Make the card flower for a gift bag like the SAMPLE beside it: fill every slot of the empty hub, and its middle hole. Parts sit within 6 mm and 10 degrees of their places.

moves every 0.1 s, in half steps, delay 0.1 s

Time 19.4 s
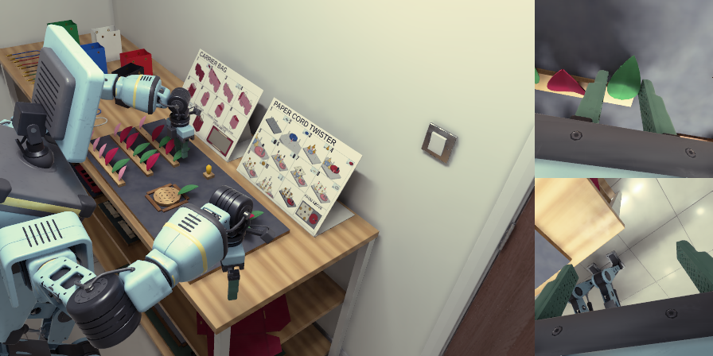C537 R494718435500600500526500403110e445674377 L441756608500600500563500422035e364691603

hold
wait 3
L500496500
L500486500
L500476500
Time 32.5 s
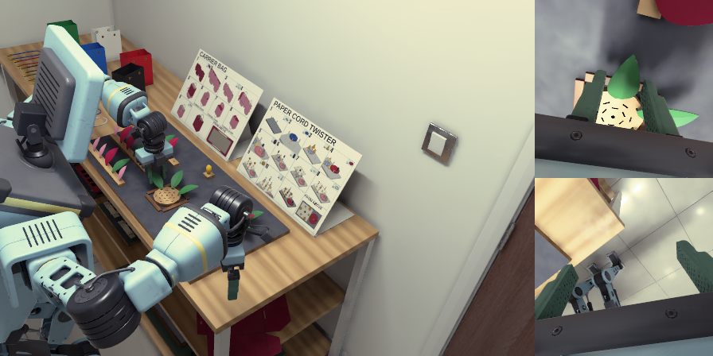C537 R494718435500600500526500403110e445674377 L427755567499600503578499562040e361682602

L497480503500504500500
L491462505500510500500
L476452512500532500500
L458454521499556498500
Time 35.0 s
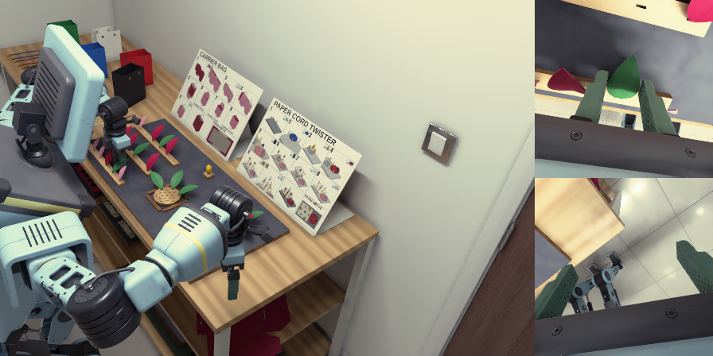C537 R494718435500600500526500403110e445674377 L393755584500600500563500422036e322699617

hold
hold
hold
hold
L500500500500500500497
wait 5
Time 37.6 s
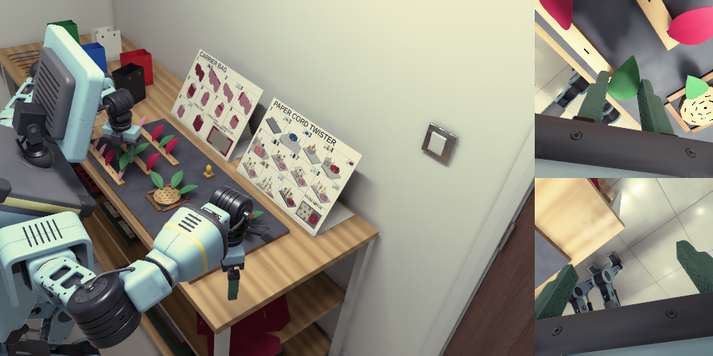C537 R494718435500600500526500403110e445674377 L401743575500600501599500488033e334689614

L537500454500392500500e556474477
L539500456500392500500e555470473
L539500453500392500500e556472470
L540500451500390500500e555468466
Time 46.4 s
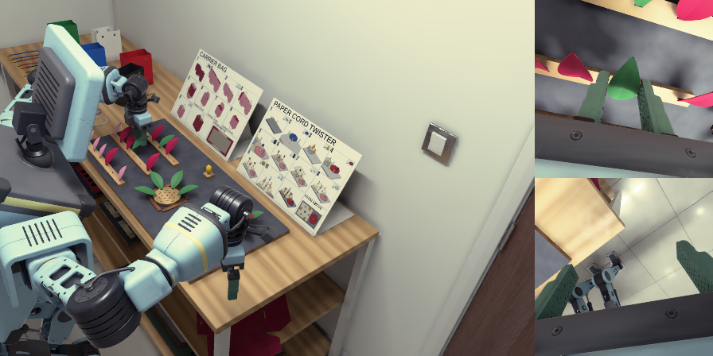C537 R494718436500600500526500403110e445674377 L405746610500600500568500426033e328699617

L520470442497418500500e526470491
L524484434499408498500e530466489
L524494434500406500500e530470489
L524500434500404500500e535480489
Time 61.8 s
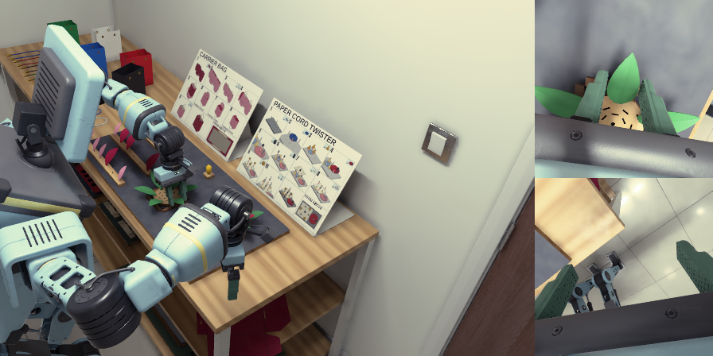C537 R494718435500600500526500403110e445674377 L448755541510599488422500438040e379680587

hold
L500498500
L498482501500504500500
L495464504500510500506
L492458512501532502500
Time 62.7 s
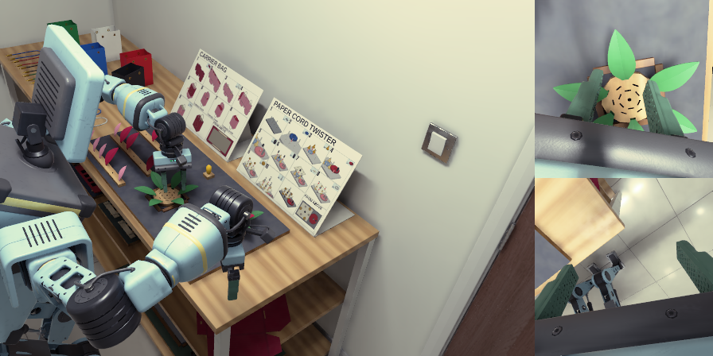C537 R494718435500600500526500403110e445674377 L445747546503599486402500482046e376681590

L473502543504612499500
L473502543504614499500e490516516
L476500543506614498500e490510513
L477500542505612496500e487510516
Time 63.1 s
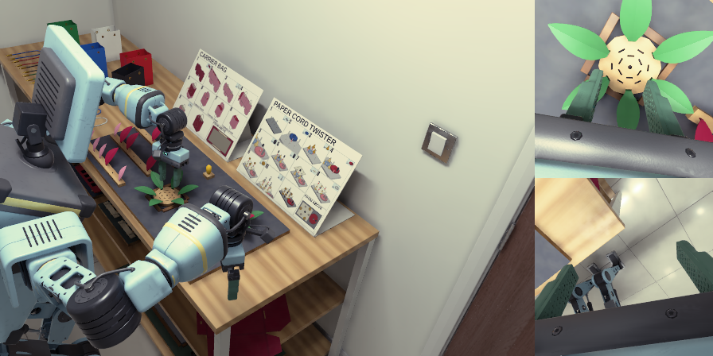C537 R494718435500600500526500403110e445674377 L439747555493599491421500561046e374686594

L477500542503612497500e484512518
L476502543502614496500e479514522
L479500543502614496500e473512524
L479500543500612497500e469510525
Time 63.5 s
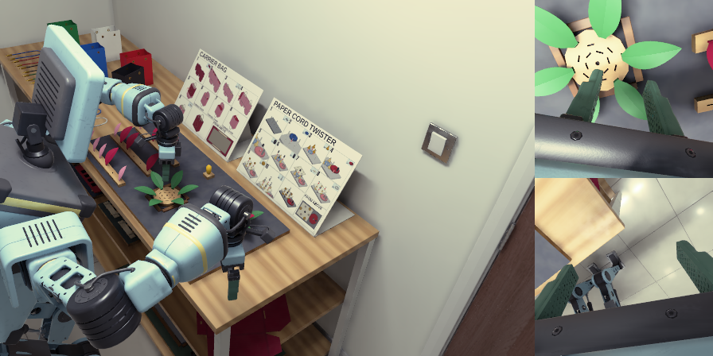C537 R494718435500600500526500403110e445674377 L434747564492600499492500600046e370689599

L479500541500612497500
L479502541500612497500
L479500541497612497500
L479500541497610497500
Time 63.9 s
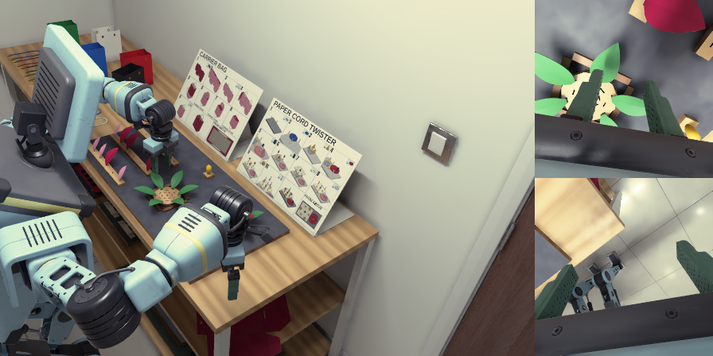C537 R494718435500600500526500403110e445674377 L430747573496600504568500574046e363692604

L480500539499610498500e464512522
L481500536497608500500e464508519
L481500536497608500500e464514519
L479500538497608500500e467514517
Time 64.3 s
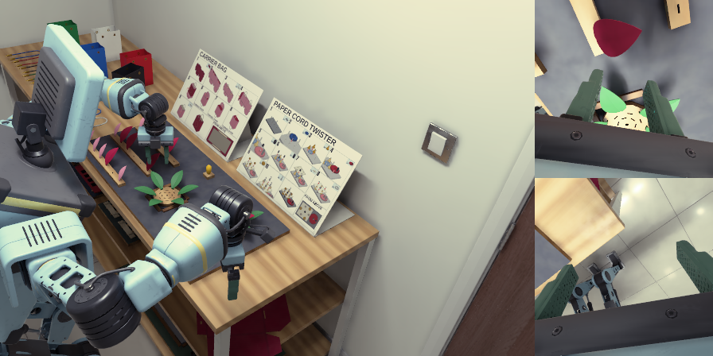C537 R494718435500600500526500403110e445674377 L426747581500600503600500502046e355695609

L479500538497606503500e470514514
L483500532497594503500e473510512
L485500525498578501500
L488500517500552500500
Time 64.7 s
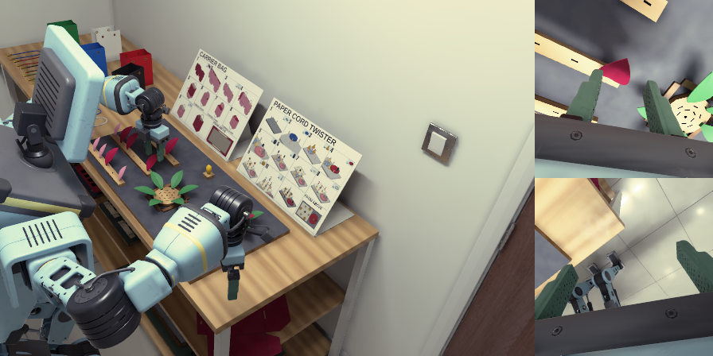C537 R494717435500600500526500403110e445675377 L421747589501600500576499435046e348698612

L494502508501526502500
L500500503
L501498502500502500500
L500500500
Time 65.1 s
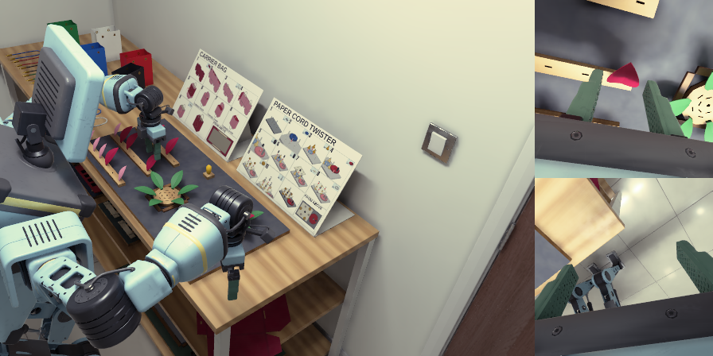C537 R494718435500600500526500403110e445674377 L420747591500600500563500422046e346699613

hold
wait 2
L502508499
L502518499
L500524500
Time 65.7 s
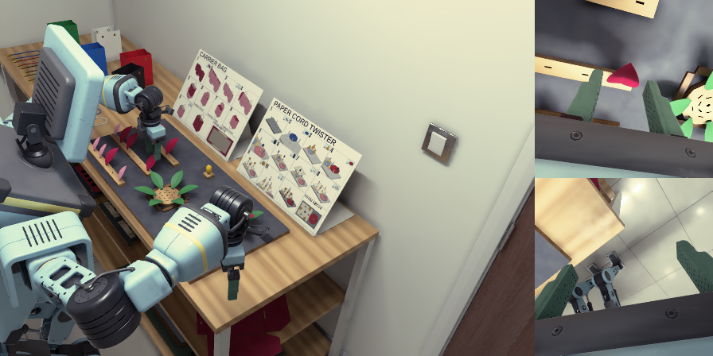C537 R494718435500600500526500403110e445674377 L420747590500600500563500422046e346699613

L500522500500500500496
L500516500
L500508500
L500504500
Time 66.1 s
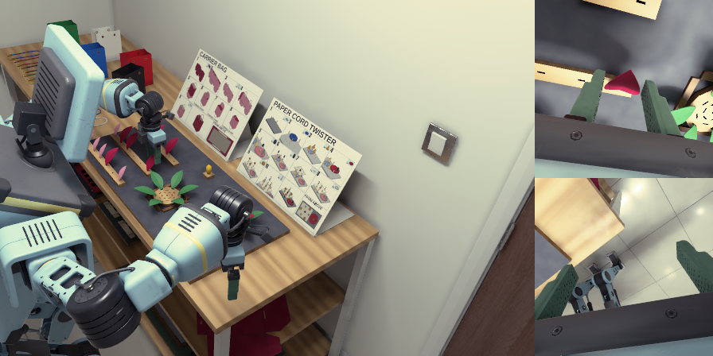C537 R494718435500600500526500403110e445674377 L420752590500600500563500422042e346701614

hold
hold
hold
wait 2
L500500500500500500497
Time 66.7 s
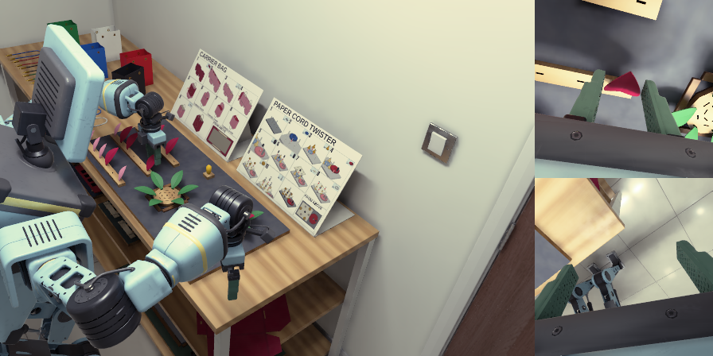C537 R494718435500600500526500403110e445674377 L420752590500600500563500422042e346701614

hold
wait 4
L500494500
L500486500
L500476500
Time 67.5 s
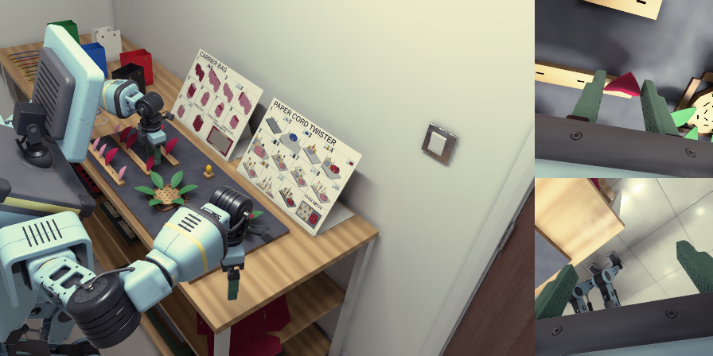C537 R494718435500600500526500403110e445674377 L420752590500600500563500422039e346701614

L500468500
L500470500
hold
hold
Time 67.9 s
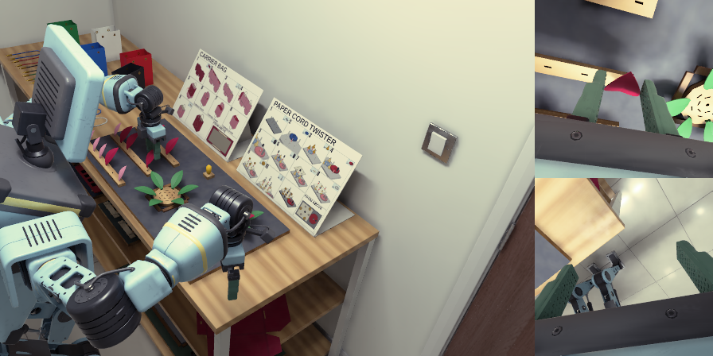C537 R494718435500600500526500403110e445674377 L420746590500600500563500422039e346699613

hold
L510482487500510500500
L523464468500524500500
L545460438502544499500e555472473
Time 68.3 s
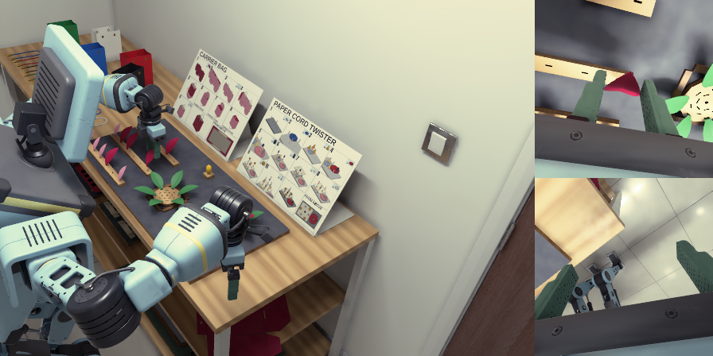C537 R494718436500600500526500403110e445674377 L421744589500600500561500421039e347698613

L563470413502564499500
L577484396502578499500
L584502388500584500500
L579526391499580498500
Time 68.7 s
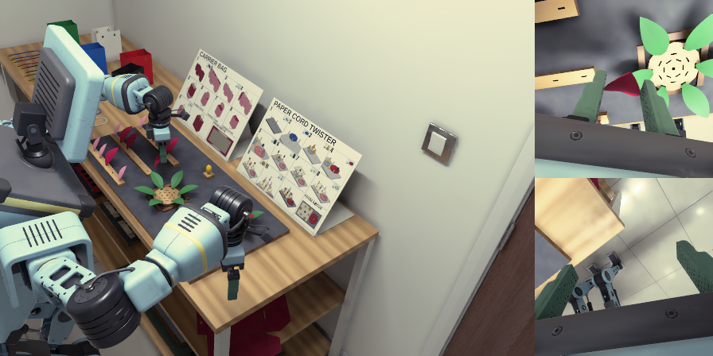C537 R494718435500600500526500403110e445674377 L434738572501600500521500402039e363694605

L571540401499572498500e582518436
L551540430500552497500e556514452
L531530456500532497500
L513516481499516498500
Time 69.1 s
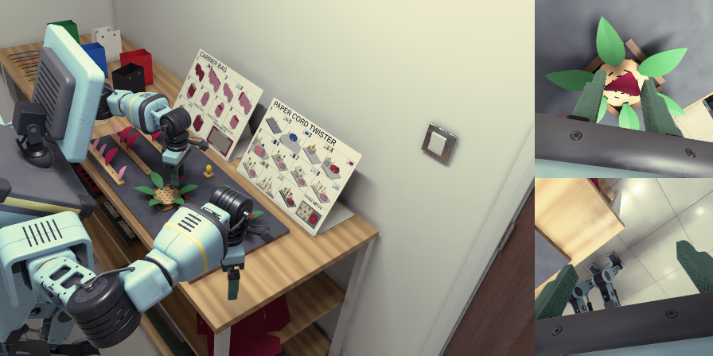C537 R494718435500600500526500403110e445674377 L448744552501600499470499405039e381697591

hold
L501500502
hold
L500502500
L497506500
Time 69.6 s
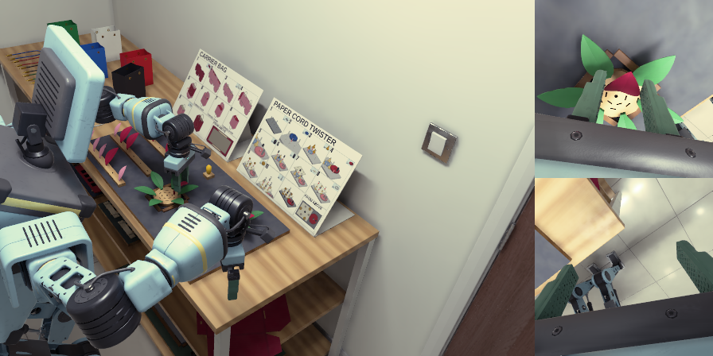C537 R494718435500600500526500403110e445675377 L450747549502600498464499407039e383698590

L496510501
L497510503
L500510500
L502508499
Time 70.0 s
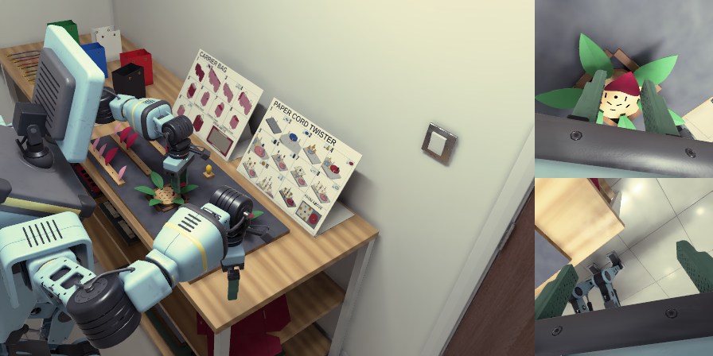C537 R494718435500600500526500403110e445675377 L450748549502600498464499407039e383699590

L502508499
L500506500
L500506500
L500506500
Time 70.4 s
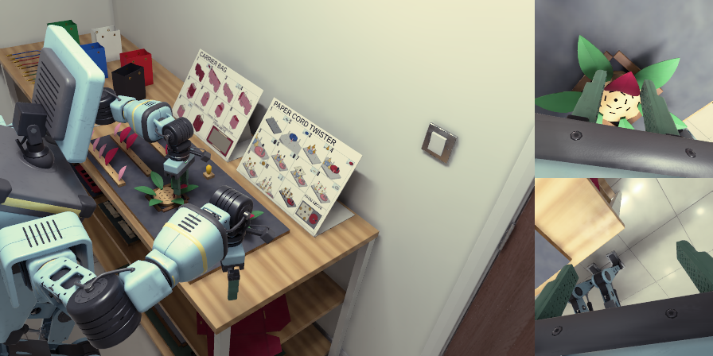C537 R494718435500600500526500403110e445675377 L450750549502600498464499407039e383700590

L500506500
hold
hold
hold
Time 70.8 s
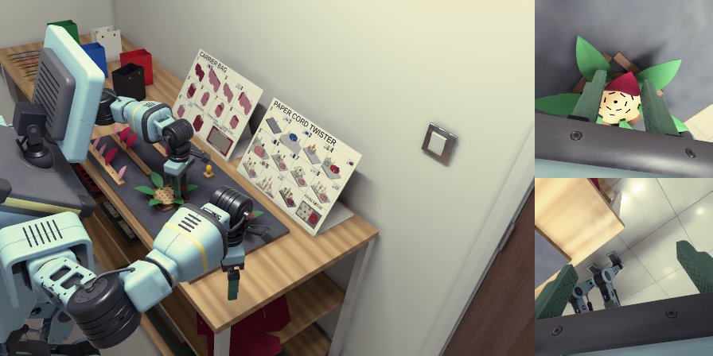C537 R494718435500600500526500403110e445675377 L450751549502600498464499407039e383701590

L500502500
L500506500
L500506500
L500504500500500500504
hold
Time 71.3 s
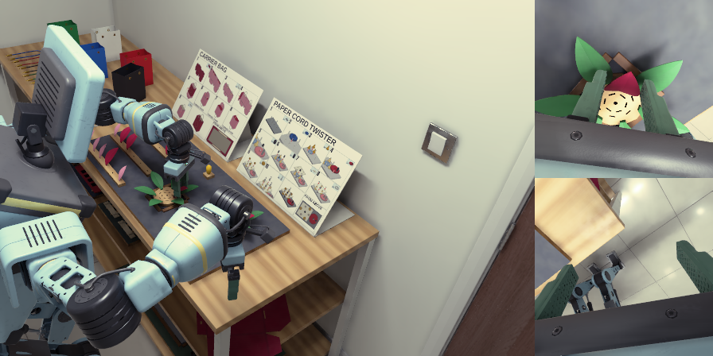C537 R494718435500600500526500403110e445675377 L450752549502600498464499407039e383701591

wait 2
L500498500
L500482500
L500464503500498500503
L497464518500492500500
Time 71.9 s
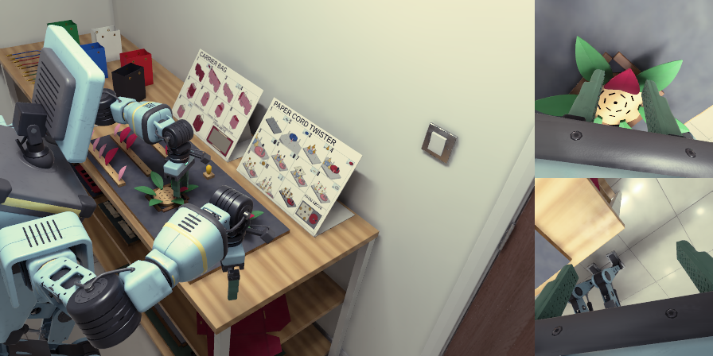C537 R494718435500600500526500403110e445675377 L450751549502600498464499407043e383701590

L489474540500482500500
L479486579501466502500
L472494611501452502500
L467500633500440500500
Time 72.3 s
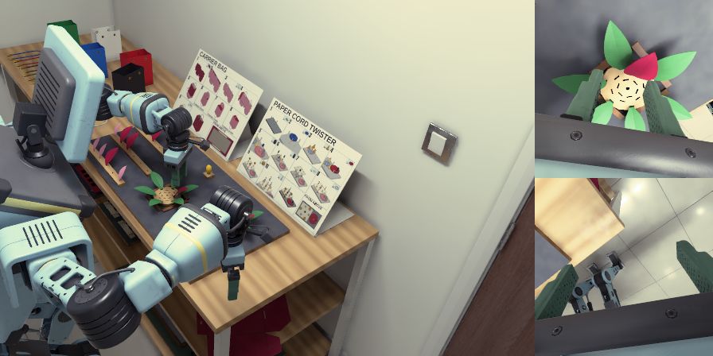C537 R494718435500600500526500403110e445675377 L448745558501600499477499403046e378698594

L463502644500436500500e432500553
L462500647500434503500e436498545
L463500644500436503500e441498532
L465504637501440502500
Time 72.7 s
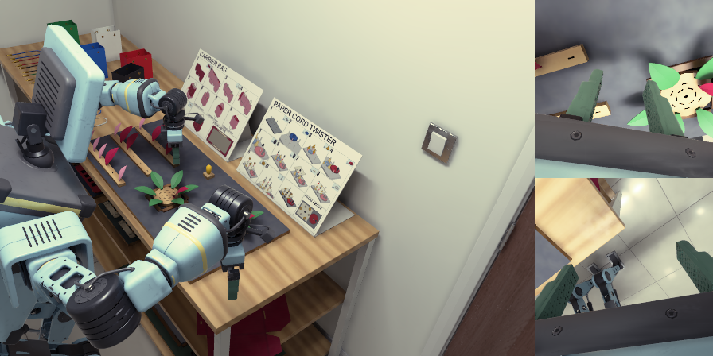C537 R494718435500600500526500403110e445674377 L440745588501600500523499403046e364698605

L468506625500444500500
L475508590500458500500
L486510555501476502500
L496506524501490502500
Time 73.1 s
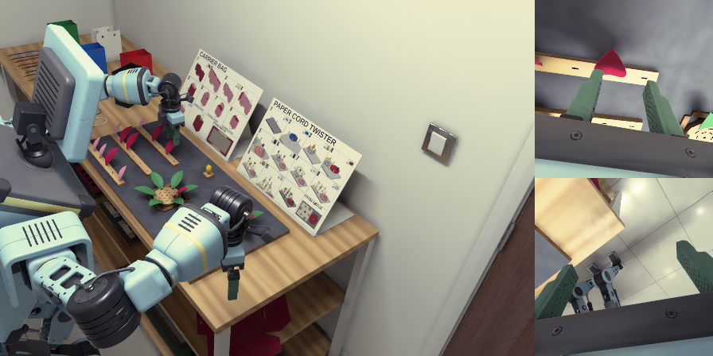C537 R494718436500600500526500403110e445674377 L433746614500600499559499420046e356699610

hold
L500500500
hold
L500502500
L502510499
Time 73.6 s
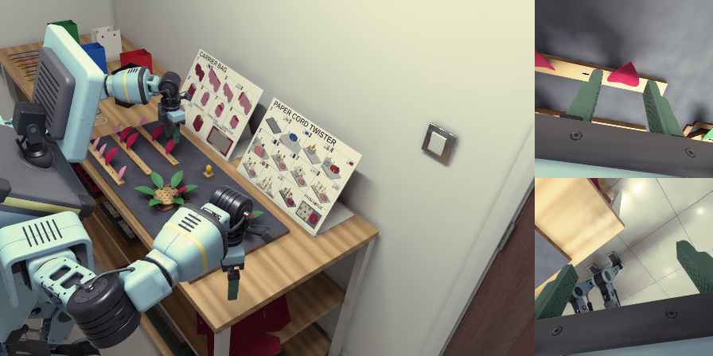C537 R494718435500600500526500403110e445674377 L432747617500600500563500422046e356700610

L502518499
L499522498
L499522498500500500495
L500518500
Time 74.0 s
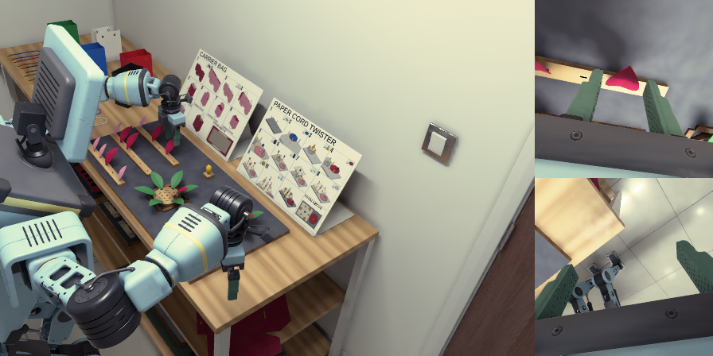C537 R494718435500600500526500403110e445674377 L432750617500600500563500422046e356701610

L500510500
L500504500
hold
hold
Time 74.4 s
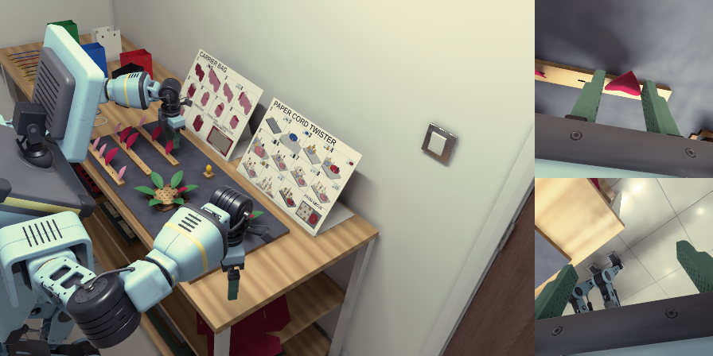C537 R494718435500600500526500403110e445674377 L432752617500600500563500422041e355702610

hold
hold
hold
L500500500500500500497
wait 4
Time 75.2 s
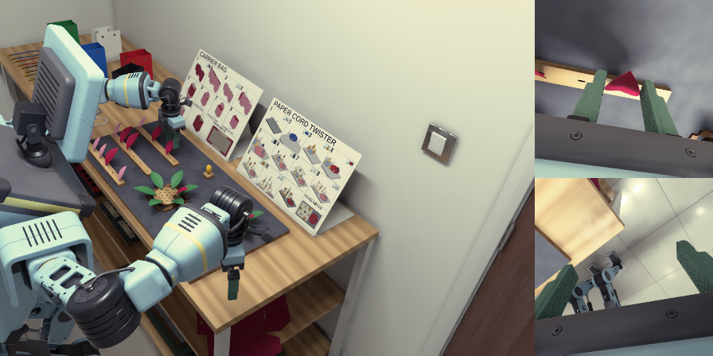C537 R494718435500600500526500403110e445674377 L432752617500600500563500422038e355702610

hold
L500494500
L500486500
L500476500
L500468500
L500472500
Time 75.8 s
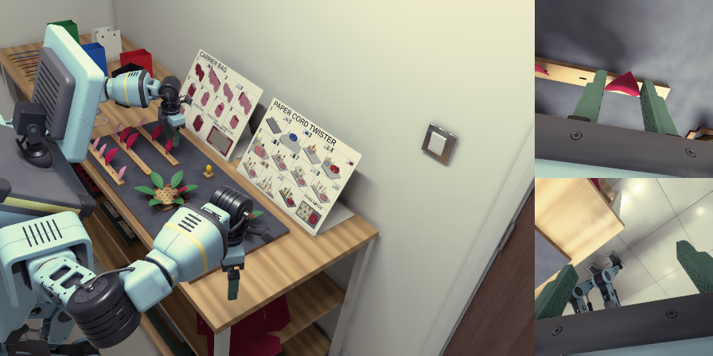C537 R494718435500600500526500403110e445674377 L432750617500600500563500422038e355701610

L502486499
L500496500
hold
hold
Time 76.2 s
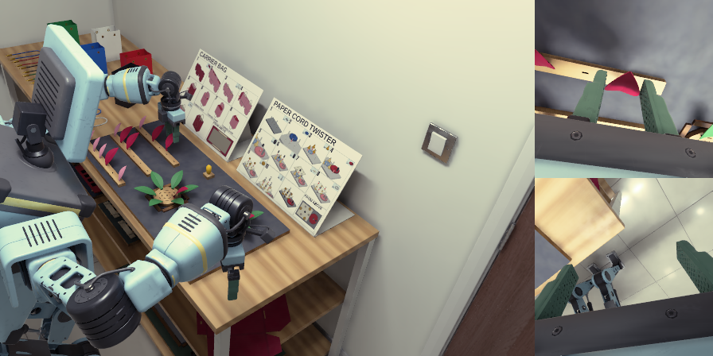C537 R494718435500600500526500403110e445674377 L433746617500600500563500422038e356700610

hold
L505484483
L511470463
L521470431
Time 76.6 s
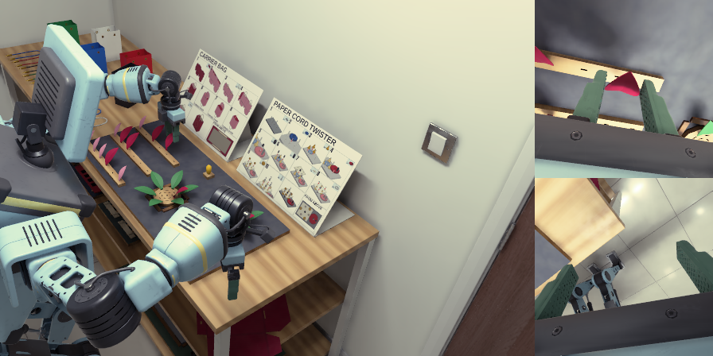C537 R494718436500600500526500403110e445674377 L433744615500600500563500422038e356699610

L528480402502500499500
L535490378e539484476
L539496367e550482467
L539502365501500502500
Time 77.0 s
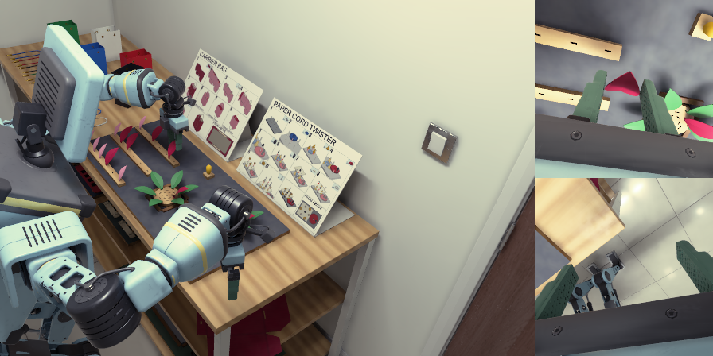C537 R494718435500600500526500403110e445674377 L440740593501600501563500422038e362696606

L537506372
L531518392502502499500
L524530419
L513532453
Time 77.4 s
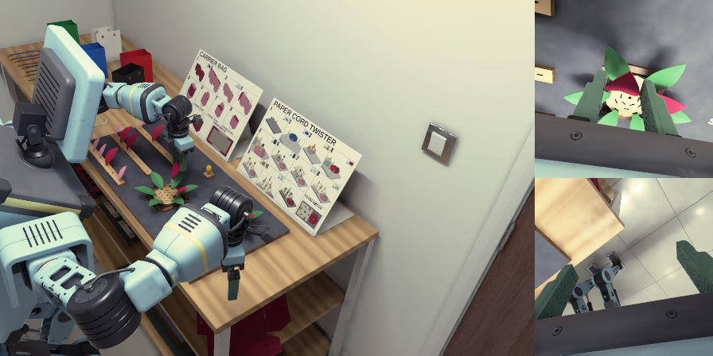C537 R494718435500600500526500403110e445674377 L447742567500600503562502422038e374694597

L505524481
L502512496
hold
hold
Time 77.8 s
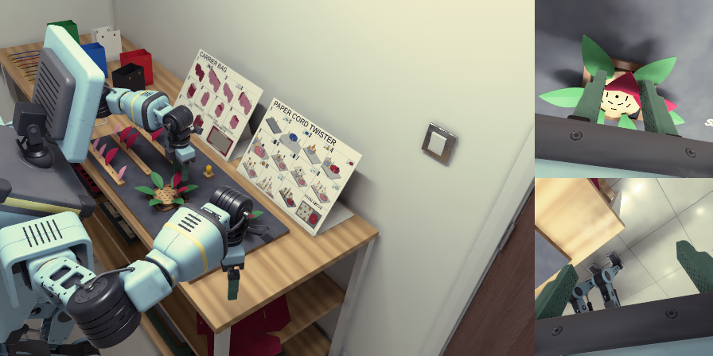C537 R494718435500600500526500403110e445674377 L448747563501600502562501422038e378697595

hold
L499506498
L496512495
L497512497
L499510498
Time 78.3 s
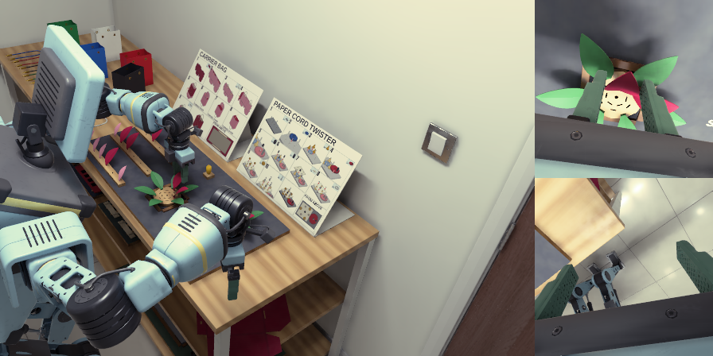C537 R494718435500600500526500403110e445674377 L448748562501600502562501422038e378697595

L500508500
L501506502
L501506502
L500506500
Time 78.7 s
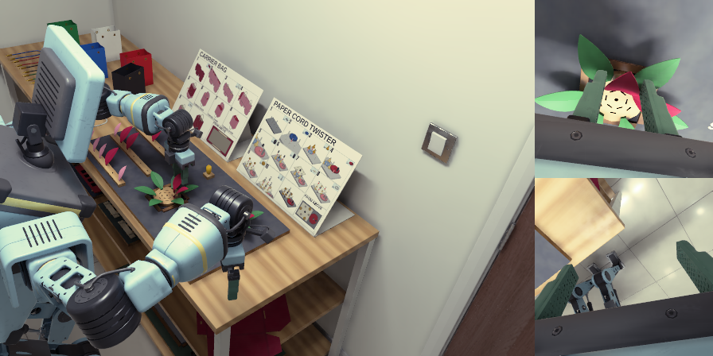C537 R494718435500600500526500403110e445674377 L448750563501600502562501422038e378698595

L500506500
L500504500
hold
hold
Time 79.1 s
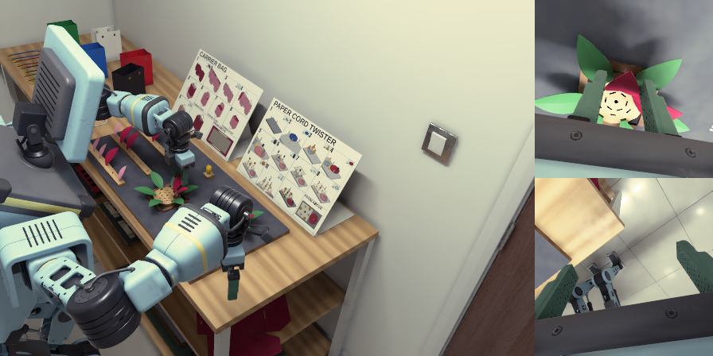C537 R494718435500600500526500403110e445675377 L448751563501600502562501422038e378699595

L500504500
L500508500
L500508500
L500504500500500500504
L500502500
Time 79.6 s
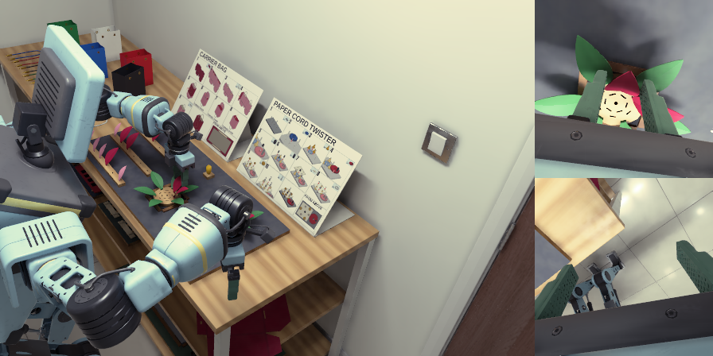C537 R494718435500600500526500403110e445674377 L448752562501600502562501422038e378700595

L500502500500498500500
hold
L500496500
L500478500
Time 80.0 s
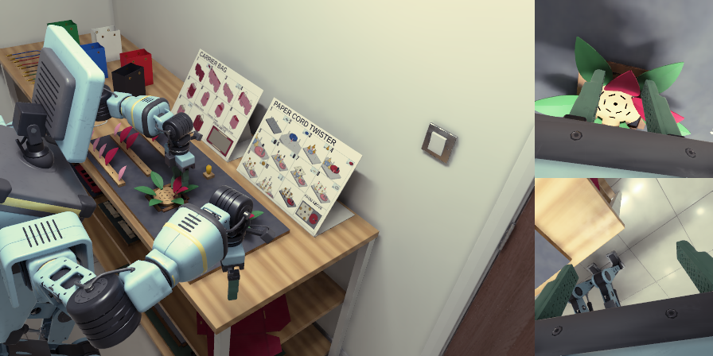C537 R494718435500600500526500403110e445674377 L448752562501600502563501422042e378700595

L496460501500502500503
L481456508
L460462520e463474525
L427478537
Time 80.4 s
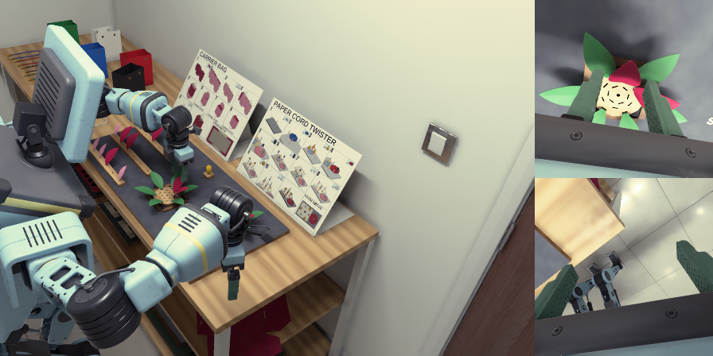C537 R494718435500600500526500403110e445674377 L446746563501600502562501422045e376697596

L395492552498498501500
L373500562
L364500567498500501500
L359500568498500501500e354510552
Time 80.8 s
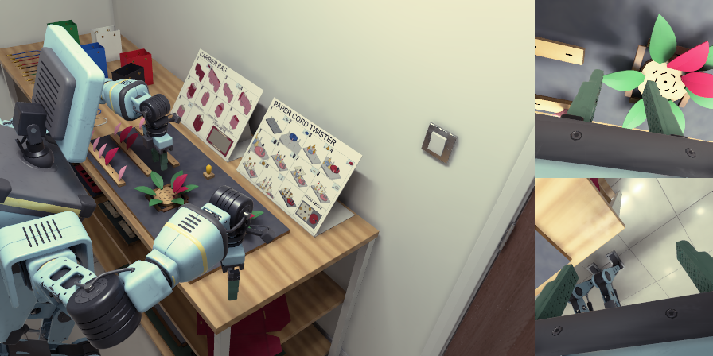C537 R494718435500600500526500403110e445674377 L426743573501600502563501422045e357696608

L361504567e348514539
L369508563498500501500e356520522
L382514558
L412520544
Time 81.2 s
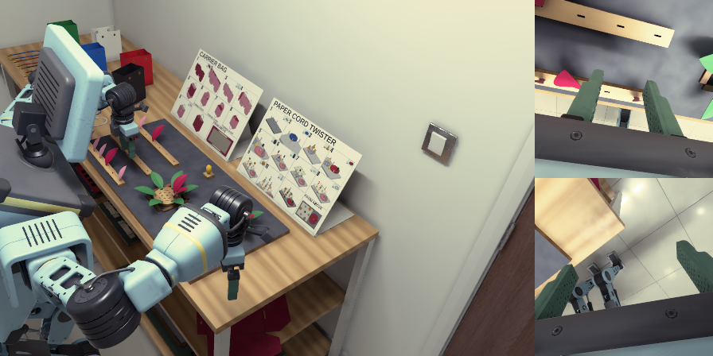C537 R494718435500600500526500403110e445674377 L397743587501600501563500422045e326699617

L445520527
L476514512500500503500
hold
hold
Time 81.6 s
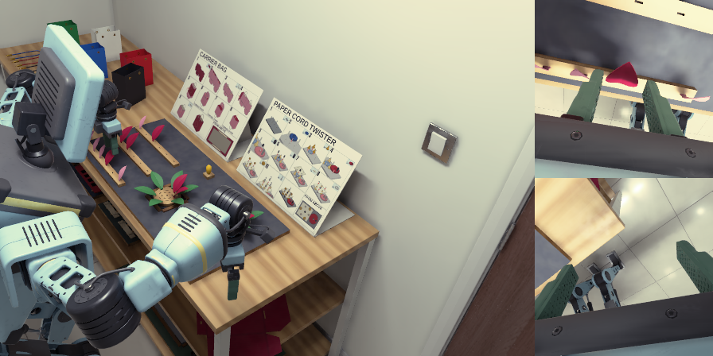C537 R494718435500600500526500403110e445674377 L384747594501600500563500422045e310703617

L500500500
L498502501
L500508503
L501516502
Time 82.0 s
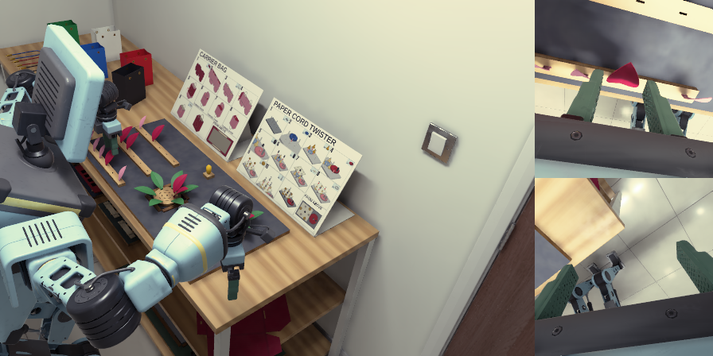C537 R494718435500600500526500403110e445674377 L383747594500600500563500422045e310703617

L500520500
L500520500500500500496
L500514500
L500510500
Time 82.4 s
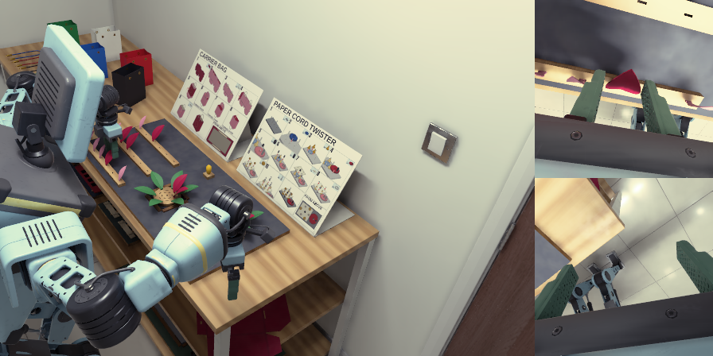C537 R494718435500600500526500403110e445674377 L383751594500600500563500422041e310705617

hold
hold
hold
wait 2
L500500500500500500497
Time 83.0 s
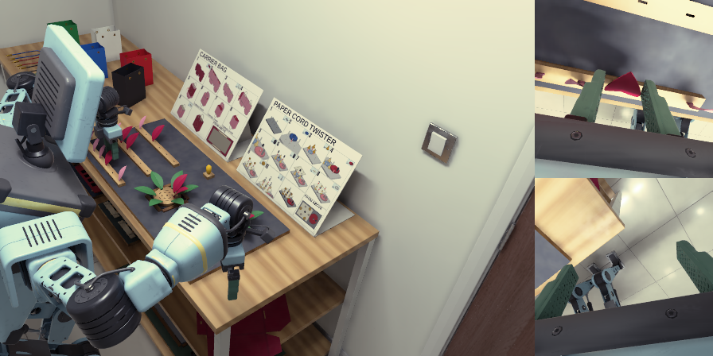C537 R494718435500600500526500403110e445674377 L383752594500600500563500422041e310705617

hold
hold
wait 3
L500494500
L500486500
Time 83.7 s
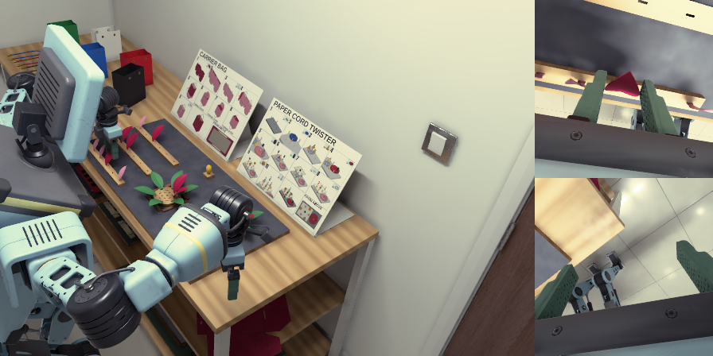C537 R494718435500600500526500403110e445674377 L383752594500600500563500422038e310705617

L502476499
L502468499
L500472500
hold
